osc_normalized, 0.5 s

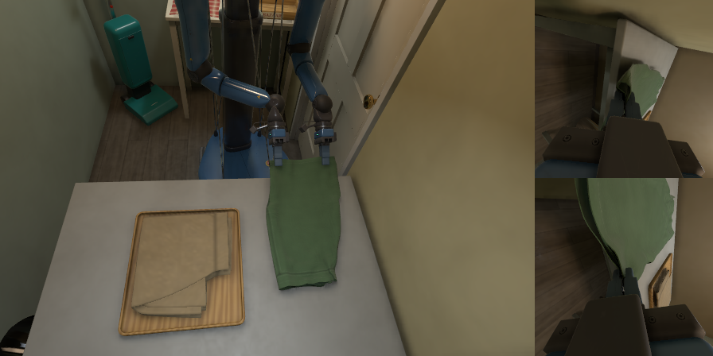R 466 -26 44, 80 -18 -57, 56 -13 82, 8. L 511 153 44, 80 -18 -57, 56 -13 82, 7. Base. Camera 1063 -387 937, -50 27 -82, 34 93 10

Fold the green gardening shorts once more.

[-0.193, 0.041, 0.227, 0.037, 0.157, 0.005, 0.83, -0.194, 0.044, 0.226, 0.030, 0.165, 0.001, 0.83, 0.000, 0.000, 0.000]
